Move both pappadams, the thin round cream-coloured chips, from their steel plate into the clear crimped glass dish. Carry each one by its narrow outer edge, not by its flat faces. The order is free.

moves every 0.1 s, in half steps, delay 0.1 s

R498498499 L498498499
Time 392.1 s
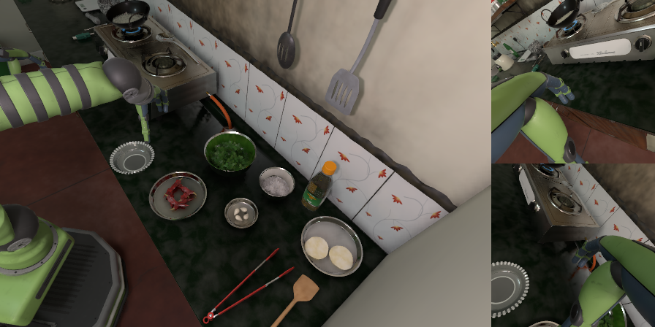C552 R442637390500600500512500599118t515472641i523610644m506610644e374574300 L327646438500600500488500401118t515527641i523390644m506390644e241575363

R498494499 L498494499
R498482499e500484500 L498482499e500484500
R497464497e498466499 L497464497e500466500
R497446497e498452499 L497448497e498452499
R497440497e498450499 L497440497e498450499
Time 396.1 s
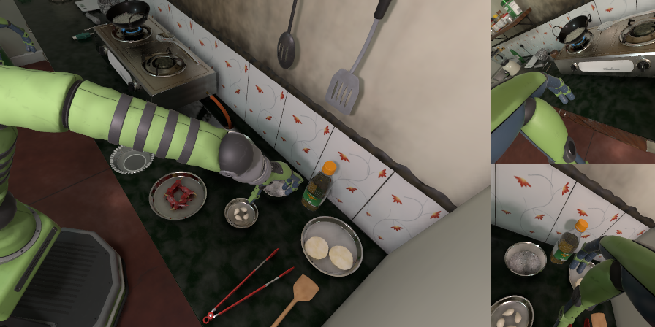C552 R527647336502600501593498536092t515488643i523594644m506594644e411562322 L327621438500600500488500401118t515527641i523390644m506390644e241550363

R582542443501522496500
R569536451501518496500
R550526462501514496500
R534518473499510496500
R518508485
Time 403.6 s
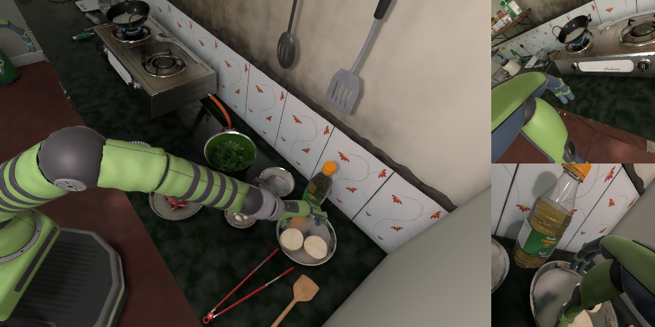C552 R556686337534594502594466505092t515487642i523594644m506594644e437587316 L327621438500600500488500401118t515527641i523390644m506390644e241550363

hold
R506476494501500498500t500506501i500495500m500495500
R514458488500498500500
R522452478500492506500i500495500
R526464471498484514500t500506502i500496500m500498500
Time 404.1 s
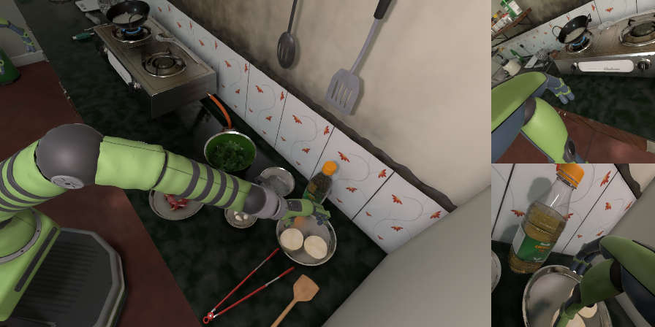C552 R557681336534594502594466506082t515493643i523590644m506590644e436586316 L327621438500600500488500401118t515527641i523390644m506390644e241550363

R529478463496476520500t499500500i500499500m500499500
R529488463495470522500t500499500
R528494459494468523500e538558493
R527500456494468523500
R524500459495472522500
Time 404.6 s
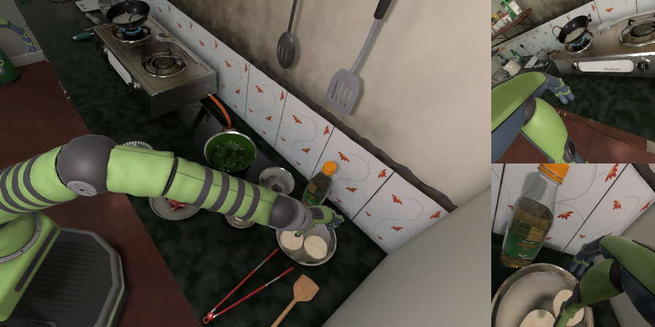C552 R563678328517598504595482527080t515493644i523588644m506589644e440592317 L327621438500600500488500401118t515527641i523390644m506390644e241550363

R520502464496476520500
R515500473496482513500
R508500482497488510500
R504498489498494506500
hold
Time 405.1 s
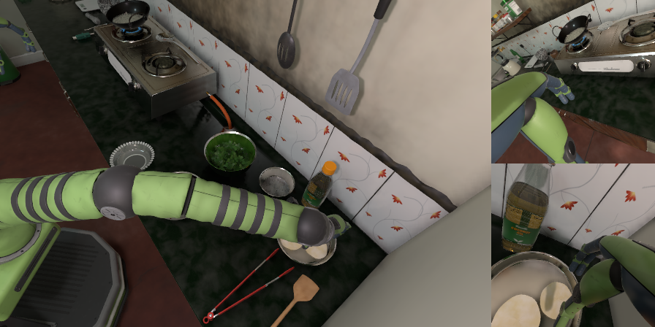C552 R567679322504600502590496542080t515493644i523588644m506589644e449609314 L327621438500600500488500401118t515527641i523390644m506390644e241550363

hold
hold
R500508500500492500500
R501520503499486502500
R504534501499480502500
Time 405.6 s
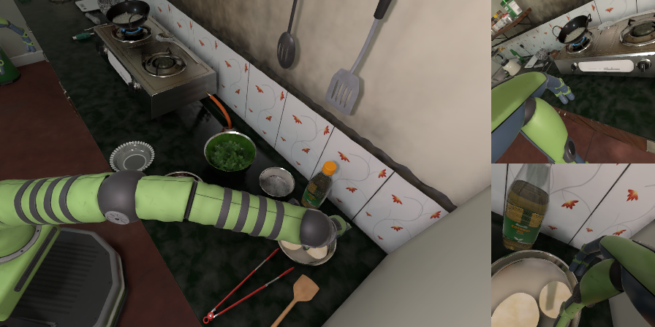C552 R567681322503600501588497546080t515493644i523588644m506589644e451615313 L327621438500600500488500401118t515527641i523390644m506390644e241550363

R503538503499478504500
R502538501
R498534499
R496518499
R496506499
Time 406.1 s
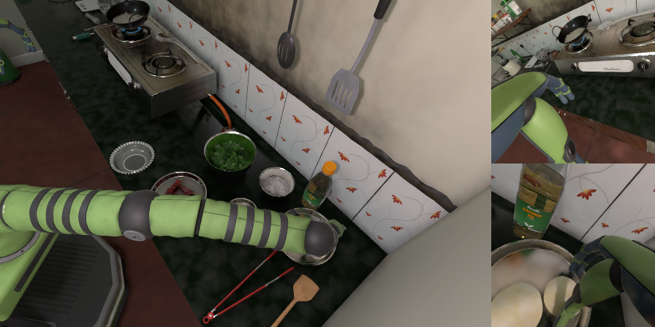C552 R568689322501600501584499555080t515493644i523588644m506589644e454628312 L327621438500600500488500401118t515527641i523390644m506390644e241550363

hold
hold
hold
hold
R496500499
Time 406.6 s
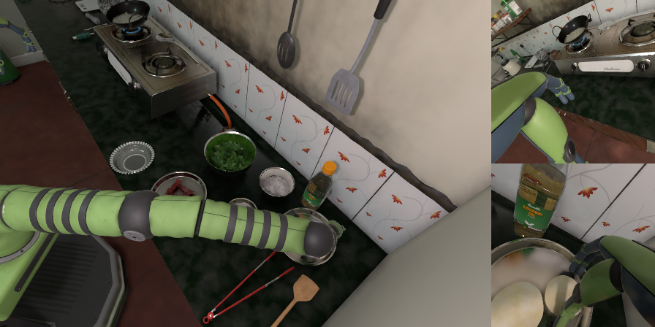C552 R568689322501600501584499555080t515493644i523588644m506589644e454628312 L327621438500600500488500401118t515527641i523390644m506390644e241550363

R496502499
R496504499
R498504499
R498504499
R496506499
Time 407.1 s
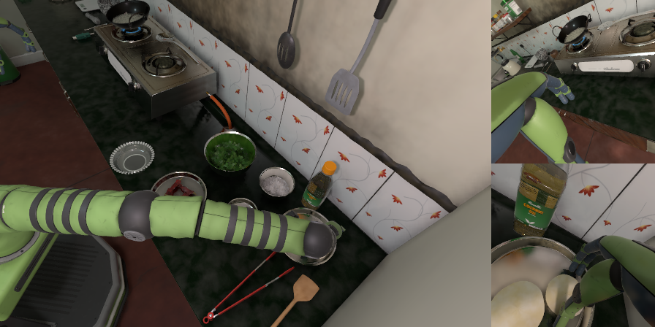C552 R568690322501600501584499555080t515493644i523588644m506588644e454628312 L327621438500600500488500401118t515527641i523390644m506390644e241550363

R496506499
R496506499
R496498499m500501500
hold
R496498499500500500500
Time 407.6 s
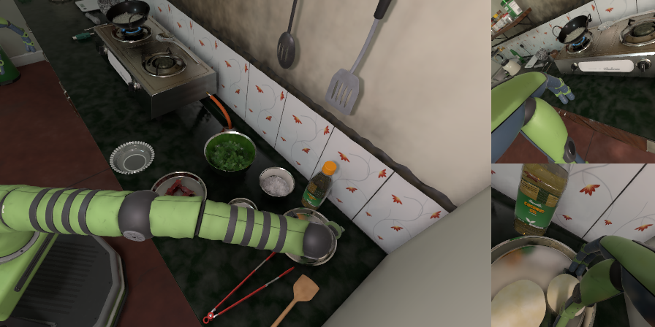C552 R568691322501600501584499555080t515493644i523588644m506588644e454628312 L327621438500600500488500401118t515527641i523390644m506390644e241550363

Rt500500499
hold
hold
Rt500504501i500495500m500496500
R498498499t500509502i500490500m500490500
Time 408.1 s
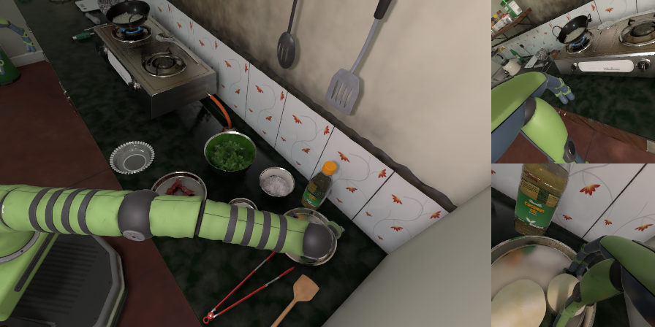C552 R568691322501600501584499555079t515495644i523588644m506589644e454628312 L327621438500600500488500401118t515527641i523390644m506390644e241550363

Rt500511502i500488500m500488500
R498498499t500503501i500499500m500501500
Rt500503501i500501500m500501500
Rt500503501i500500499m500501500
Ri500498500m500497500
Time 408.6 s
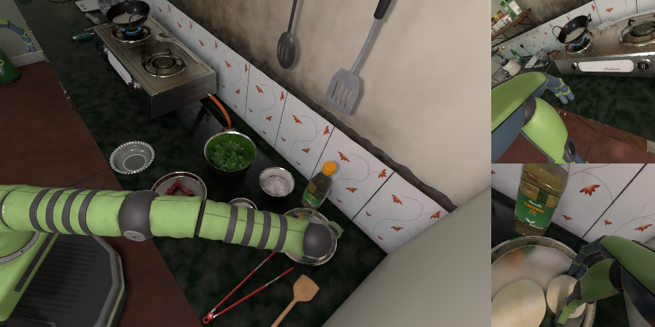C552 R568691322501600501584499555065t515501645i523580644m506581644e454628312 L327621438500600500488500401118t515527641i523390644m506390644e241550363

Ri500498500
hold
hold
Rt500503500
hold
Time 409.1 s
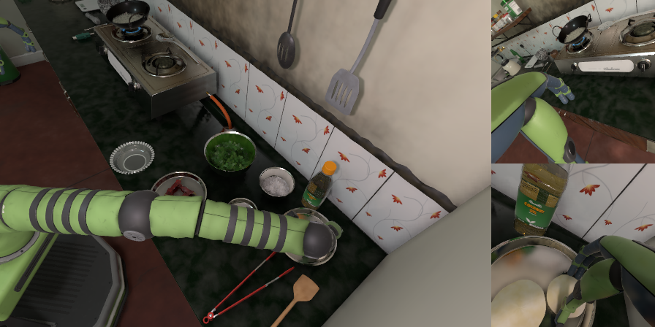C552 R568691322501600501584499555062t515502645i523578644m506579644e454628312 L327621438500600500488500401118t515527641i523390644m506390644e241550363

hold
hold
Rm500499500
Rt500502501i500499500
hold
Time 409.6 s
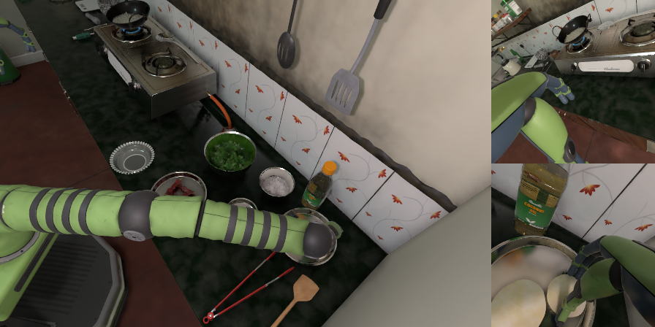C552 R568691322501600501584499555060t515503645i523578644m506579644e454628312 L327621438500600500488500401118t515527641i523390644m506390644e241550363

hold
Rt500503500
hold
hold
Rt500503501i500499500m500499500
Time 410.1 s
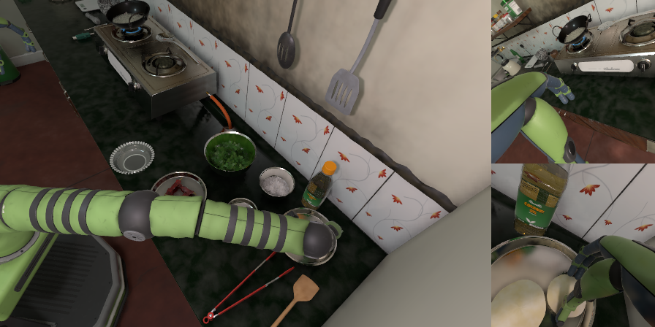C552 R568691322501600501584499555059t515504646i523577644m506579644e454628312 L327621438500600500488500401118t515527641i523390644m506390644e241550363

hold
hold
Ri500499500
hold
hold
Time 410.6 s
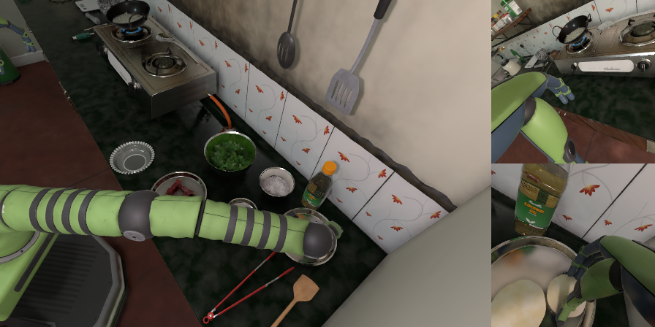C552 R568691322501600501584499555058t515504646i523576644m506578644e454628312 L327621438500600500488500401118t515527641i523390644m506390644e241550363

R498500499500500500500
R498500499497500501500
hold
hold
hold
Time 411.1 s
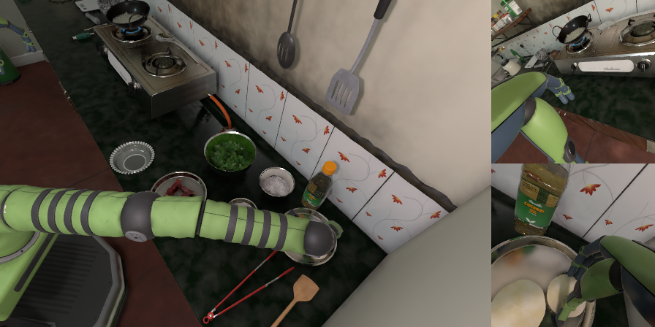C552 R568690322500600500584500555057t515505646i523576644m506578644e454630312 L327621438500600500488500401118t515527641i523390644m506390644e241550363

Rt500504501i500499500m500499500
Rt500505501i500498500
hold
hold
Rm500499500
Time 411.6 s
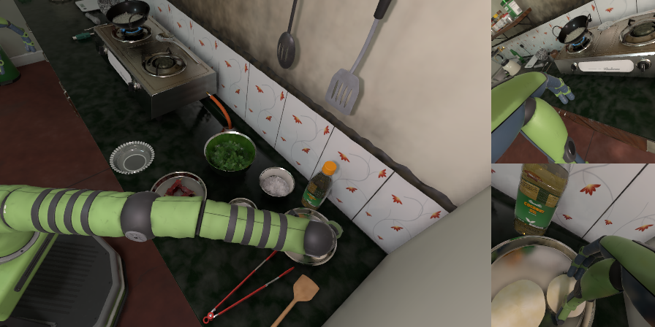C552 R568690322500600500584500555056t515506646i523575644m506577644e454630312 L327621438500600500488500401118t515527641i523390644m506390644e241550363

hold
hold
hold
hold
hold
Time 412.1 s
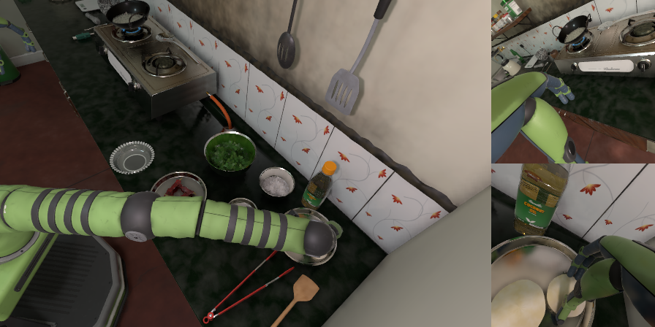C552 R568690322500600500584500555055t515506646i523575644m506577644e454630312 L327621438500600500488500401118t515527641i523390644m506390644e241550363

R499498496506500494500
R495496496511500487500
R492494493512500483500
R490494497510500482500
R492496498508500488500
